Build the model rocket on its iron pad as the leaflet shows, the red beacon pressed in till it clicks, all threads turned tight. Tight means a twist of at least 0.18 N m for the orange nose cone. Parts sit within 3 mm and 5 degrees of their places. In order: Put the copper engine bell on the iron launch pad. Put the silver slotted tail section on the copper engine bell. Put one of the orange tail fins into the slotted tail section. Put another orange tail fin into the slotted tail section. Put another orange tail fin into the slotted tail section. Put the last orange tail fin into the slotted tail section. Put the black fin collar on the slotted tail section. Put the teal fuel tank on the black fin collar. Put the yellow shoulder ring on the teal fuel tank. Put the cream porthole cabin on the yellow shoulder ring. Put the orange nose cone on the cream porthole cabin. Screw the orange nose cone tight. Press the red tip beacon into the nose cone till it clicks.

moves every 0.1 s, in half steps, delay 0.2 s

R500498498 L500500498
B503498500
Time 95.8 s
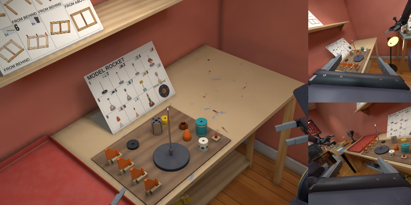C538 R588729484402518492498532595110e633650452 L473710408534514593585537463110e499644328

L502498498 B509492499
B518484499
B527475498
B535468498
B540463498
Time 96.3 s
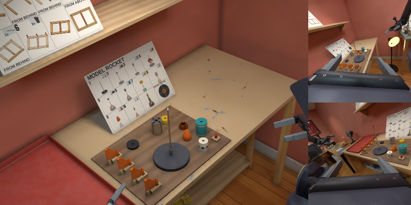C538 R588728491402518493499532595110e633650457 L473710414534514593585537463110e498644333

B544460497
B546458497
B548457497
R502500500 L500500500 B547457497
B543461497
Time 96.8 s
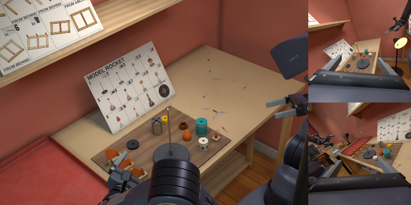C538 R588729522402518494500532595110e632650486 L472710447535514593585537462110e497644363

B540464497
B532471498
B525477499
B516485499
B507493499
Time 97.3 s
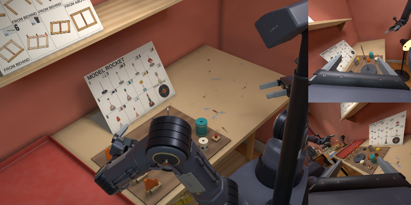C538 R588729551402518494501533595110e632650516 L471710477536515592585537461110e495644394

hold
hold
hold
hold
hold
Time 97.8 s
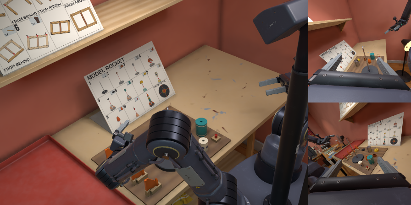C538 R588729554402518495501532595110e632650521 L471710481536514592585537461110e495644400

hold
R470510513505488493500
R440522529508476487500
R419528540512468484500
R415530543514464484500
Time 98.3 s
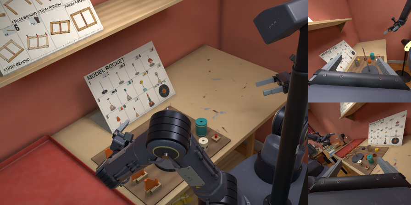C538 R584731557403521489496530595110e632651523 L471710481536514592585537461110e495644400

R413532543516466484500
R410532546518466483500
R412532545518466483500
R415534543518468483496
R413540539520468485500
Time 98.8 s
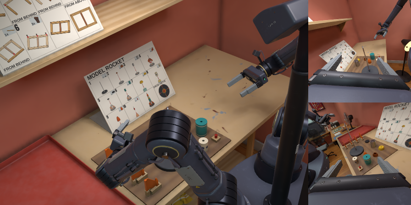C538 R560739569415539463469520593110e629659538 L471710481536514592585537461110e495644400

R412548533520468487487
R413558527521470489500
R420562518519472491475e435558554
R422570508519474493500
R425578499517478493487
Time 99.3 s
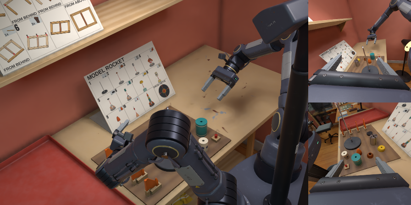C538 R536753579435556448443510582091e614672556 L471710481536514592585537461110e495644400

R430582490516480496500
R433582488516482496490
R442574490516484496500
R450560491512486498500
R473532494508492499500
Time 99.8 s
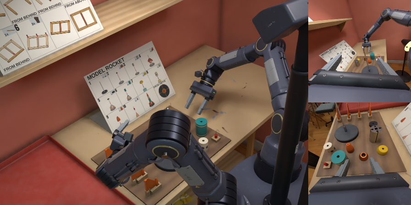C538 R517774578450567445428502569062e595688566 L471710481536514592585537461110e495644400

R493510497
hold
hold
hold
hold
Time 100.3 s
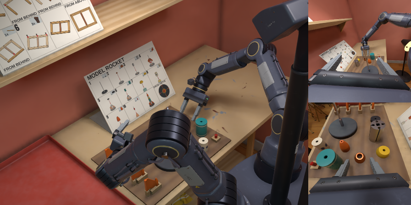C538 R511781577453570446424500565062e587694567 L471710481536514592585537461110e495643400

hold
R502496498
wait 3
R487520484
R473540468498500500491
R473538468
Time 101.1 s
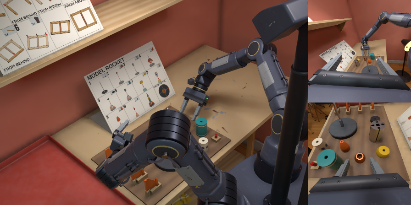C538 R511781577453570446425500566062e587693567 L471710481536514592585537461110e495644400

R483526478
R492512489
hold
R502498498
R502498498500502500460
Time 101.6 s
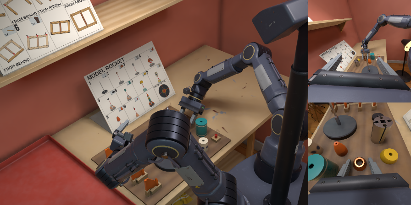C538 R506789571453569445424501566053e583698568 L471710481536514592585537461110e495644400

R502498500500502500460
R502498500502500502460
R502498500502500502490
R502498498500500500490
R500498498500500500490
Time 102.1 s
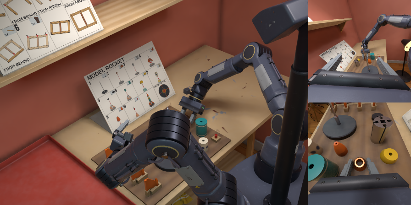C538 R506789571452569446425500566043e584698568 L471710481536514592585537461110e495644400

R500498498500500500500
hold
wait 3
R502470498
R501440492
R496422472
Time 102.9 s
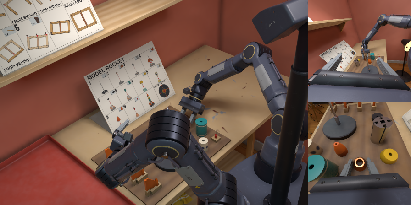C538 R506788571452569446425500566043e584698568 L471710481536514592585537461110e495644400

R493414453500498500500e515434476
R490408445e516432471
R489408443
R490410445
R489408443
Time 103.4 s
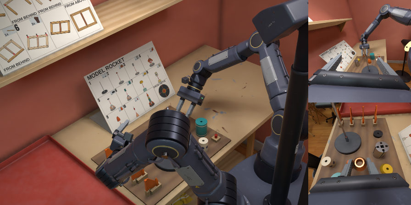C538 R504766561453570446425500566043e587681562 L471710481536514592585537461110e495643400

R489406443
R489408443
R490410445
R489408443
R489408443
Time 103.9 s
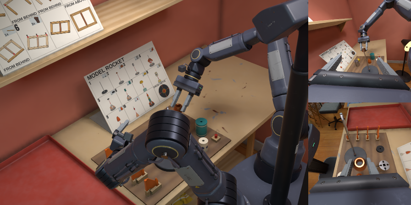C538 R501741546453570446425500566043e591664551 L471711481536514592585537461110e495643400

R490412445
R491420451
R494434458
R496460476
hold
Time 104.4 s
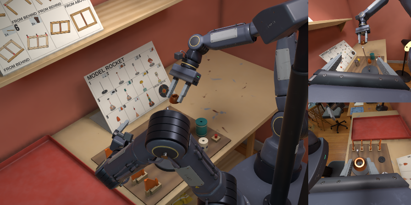C538 R498718532453570446425500566043e595652538 L471711481536514592585537461110e495643400

hold
hold
hold
hold
R485502480
R470504460e481506505
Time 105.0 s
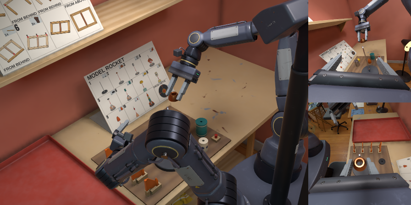C538 R497715530453569446425500566043e595651536 L471711481536514592585537461110e495644400

R468506458
R478508473
R492512485
R499514494
R502514500
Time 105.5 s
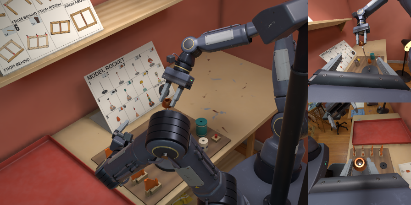C538 R491717523453570446424500566043e591652537 L471711481536514592585537461110e495644400

R502516502
R502528500
R504542497
R504564499
R502580500
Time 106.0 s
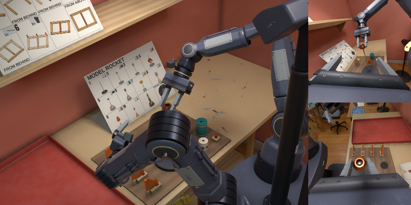C538 R491724523453569446424500566043e590653539 L471710481536514592585537461110e495644400

R502592500
R502592500
R502588500e476546540
R504592499
R502592500
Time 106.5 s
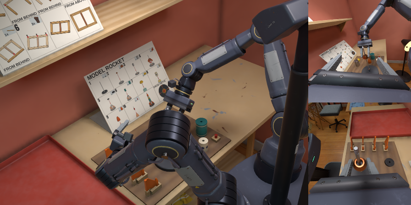C538 R491747523453569445424500565043e584661546 L471711481536514592585537461110e495644400

R502588500
R502576500
R504564499
R502544500
R502528500
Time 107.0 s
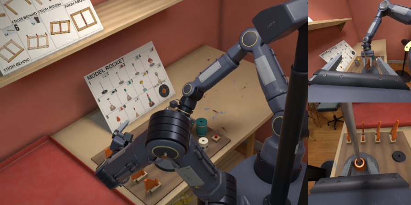C538 R491770523453569445425500566043e577675556 L471711481536514592585537461110e495644400

R502522500
R502522500
R502524500
R502526500
R502528500
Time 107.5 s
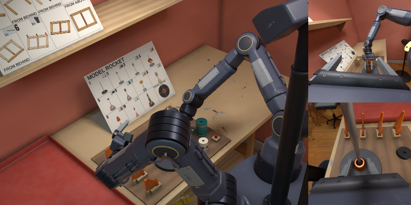C538 R491778523453569446425500566043e574682559 L471711481536514592585537461110e495644400

R502526500
R502516498
hold
hold
R502500500500500500515
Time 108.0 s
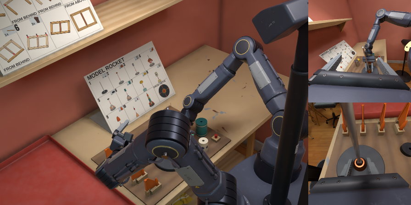C538 R491784523453569446425500566043e573687561 L471710481536514592585537461110e495644400

hold
hold
hold
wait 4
R516476516
R532454536
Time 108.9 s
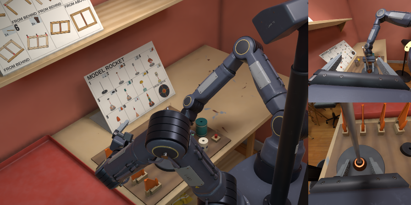C538 R491784523453569446425500566058e573687561 L471711481536514592585537461110e495644400

R535444556500502500500e550462495
R528448569e544470496
R517456586500504500500e530486500
R505466598500504500503
R491478602500506500500
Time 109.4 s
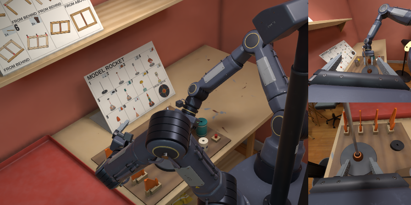C538 R497774534452569446425500566058e582680560 L471710481536514592585537461110e495644400

R479486600500506500508
R459500591500506500500
R442516575500506500510
R435526554
R439528537502504500500
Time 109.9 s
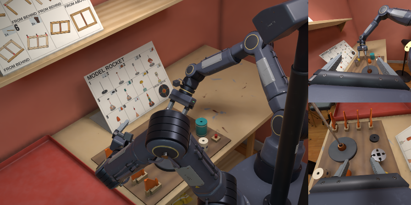C538 R493769561450569449429500570066e581684562 L471710481536514592585537461110e495643400

R464518515
hold
hold
hold
R484520484
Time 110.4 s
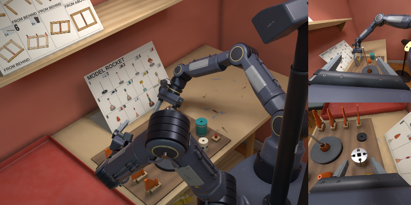C538 R481774570449570450430500572070e569695563 L471711481536514592585537461110e495643400

R469540470500502502491
R471538470
R481524479
R490512489
hold
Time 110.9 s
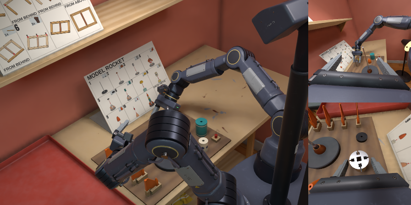C538 R476781566448569450431500572070e566699563 L471711481536514592585537461110e495643400

hold
R504498499500500500460
R502498500500500500460
R502498500500500500490
R502498500500500500490
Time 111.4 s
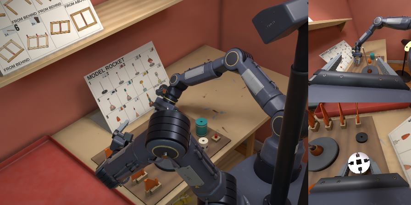C538 R475782564448569451431500572052e565700563 L471710481536514592585537461110e495643400

R502498498500500500490
hold
hold
R502498500
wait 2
R504470497
R509438493
R523418478e535436493
R535414464500502500500
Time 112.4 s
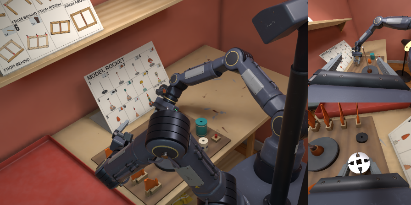C538 R475780564448569451431500573051e565698562 L471711481536514592585537461110e495643400

R541408462
R542406459498504500500
R544408457498504500500
R544408457
R542408457500502500500
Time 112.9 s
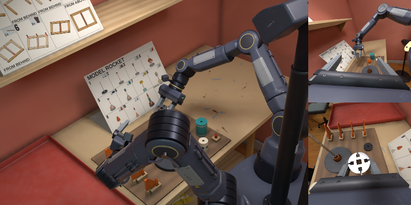C538 R483757556446570452433500574051e578677558 L471711481536514592585537461110e495643400

R542406457500504500500
R542406457500504500500
R542406457
R542410459498502500500
R542410459498504500500
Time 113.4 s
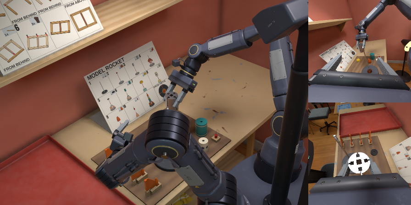C538 R495732545444570454436499577051e593657544 L471710481536514592585537461110e495643400

R537420464500504500500
R530436471
R518464483
hold
hold
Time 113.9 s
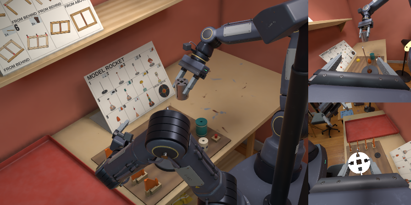C538 R504712536443570456438499579051e605646528 L471710481536514592585537461110e495643400

hold
R481498481500502500500
R458500464
R447502455
R447500457500502500500e470510517
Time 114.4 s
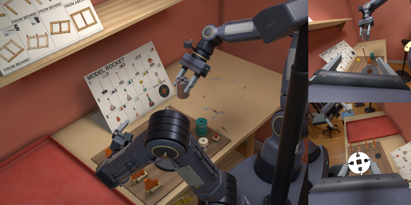C538 R504709533443569456439500579051e605646528 L471710481536514592585537461110e495643400

R456502462
R463504469
R479508481
R493514493
R502516500
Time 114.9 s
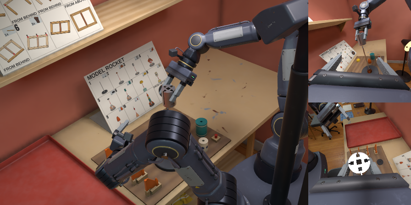C538 R490710523443570456439500579051e597648531 L471710481536514592585537461110e495644400

R504516501
R504526499
R502540498
R502564500
R502584500
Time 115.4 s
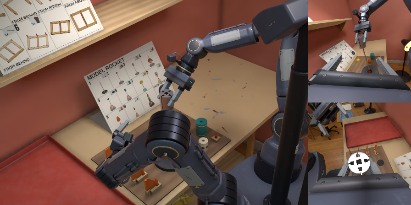C538 R489716522443570456439500579051e595649533 L471710481536514592585537461110e495644400

R502596500
R502596500
R504594499
R504598497
R502594500
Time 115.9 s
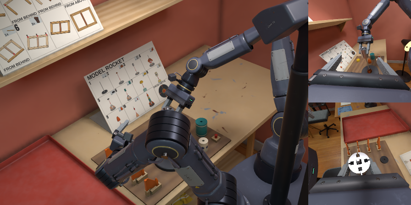C538 R489738522443569456439500579051e589656542 L471711481536514592585537461110e495644400

R504594499e473562551
R504576499e480556541
R502556500e484544529
R502540500
R502528500
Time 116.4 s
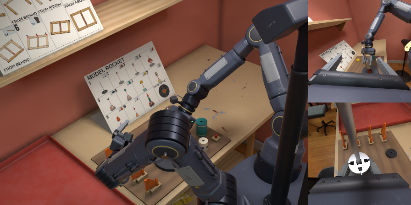C538 R489763522443569456439500579051e581670554 L471711481536514592585537461110e495643400

R502522500
R502522500
R502514500
hold
hold
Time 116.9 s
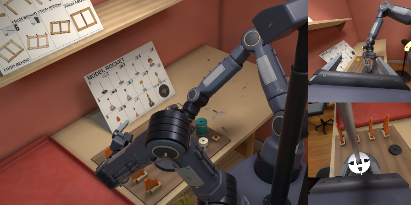C538 R489772522443570456439500579051e579677558 L471710481536514592585537461110e495644400

R502500498500500500515
hold
hold
hold
hold
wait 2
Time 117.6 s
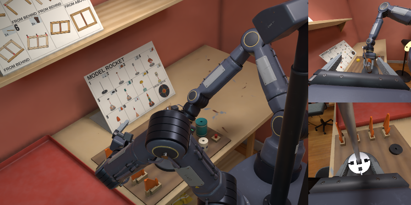C538 R489773522443569456439500579066e579678558 L471711481536514592585537461110e495644400

hold
R518476513 L494526515481498505491
R536456527 L484552531459494510480
R551448531502500498500 L480566539447494514500
R559450530502502498500 L478572540442494517469
R571452530501504496500 L474578540440494519500
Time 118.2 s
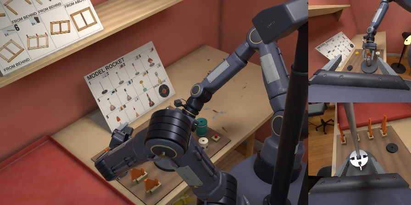C538 R494767526443570457439500580066e584674557 L469718485533533588584533456110e495643401

R583458528503504495500 L471576539438494521473
R587462526503504495500 L473572536441496523500
R589466527502504498500 L473568534441498525489
R590468533498506500500 L471570535441500527500
R584472536495508505500 L471568535442502529489
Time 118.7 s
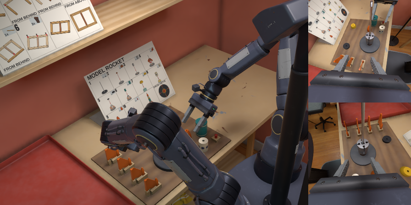C538 R515755534444573461443500582066e602660547 L461739496519580557581520444061e488645410

R585474540494510511500e567488464 L470568533440502529500
R585476542490510516500e562494471 L470566531442504531489
R581478543489510518500e549498477 L470562529442506533500
R577478545489510520500e542502482 L468562529442508535492
R569482540490510518500 L472554526450508532500
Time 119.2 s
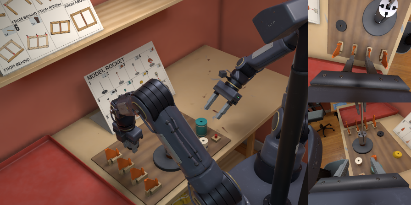C538 R538748545434565462450500587066e621654536 L453757506495600507575508434035e485650442

R553486533492508515500 L477542520459508526500
R531492516495504509500 L485524508476506516500
R510496502
R499498496500500500500
L501498496500500500500
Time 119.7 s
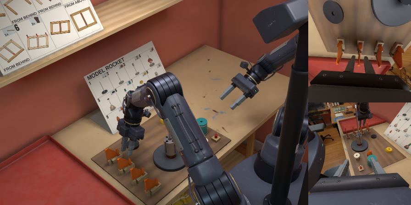C538 R552744553424553463456500590066e628655532 L447768513473593474570500428027e492665472

hold
hold
R499498496
R499498494 L499500496
R497498494 L499500494
hold
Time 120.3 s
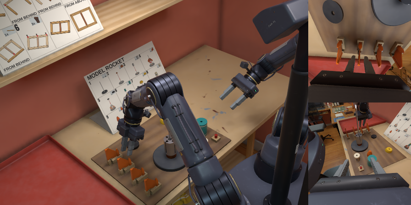C538 R552744553424553463456500590066e628655533 L447767513473593474569500428027e492665473

R499498496
hold
hold
L490528489
L483556482500500500487
L483556480
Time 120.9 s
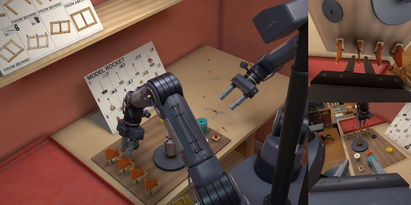C538 R552744553424553463456500590066e628655532 L447768512473593474570500428027e492665472

L488536486
L495520491
hold
hold
L500498498500500500487
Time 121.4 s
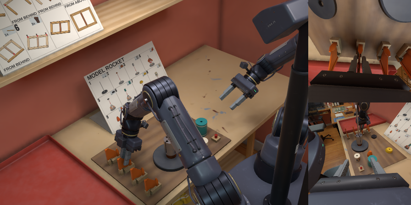C538 R552744553424553463456500590066e628655532 L444779509473593474569500428014e489670475

hold
hold
hold
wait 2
L502472500
L507448505
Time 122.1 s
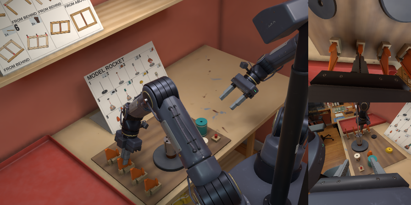C538 R552744553424553463456500590066e628655532 L444779509473593474569500428002e489670476

L527450530502500500500
L549464559504500499500
L560474574504500499500
L560476578506500501500
L562476578506500501500
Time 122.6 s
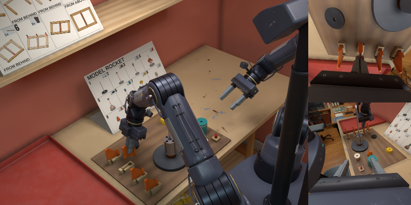C538 R552744553424553463456500590066e628655532 L451769518473593476570501428002e493667475

L562476578506500499500
L567476573506500499500
L573476566506500499500
L582474550506500499500
L590474531506500499500e539492506
